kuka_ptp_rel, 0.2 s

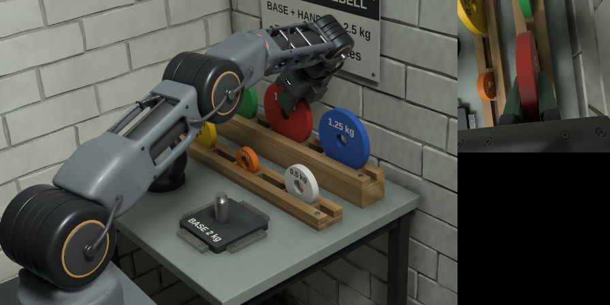R joints -15 65 37 38 74 92, 670 272 143, -3 60 -80, 100 5 0, 14. Torso joints 458. Base. Camera -206 -832 759, 48 75 -46, 81 -58 -8

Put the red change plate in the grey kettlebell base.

PTP_REL {A1 0.09, A2 -0.30, A3 -0.21, A4 -0.08, A5 0.45, A6 0.24}
GRIP(0.0)
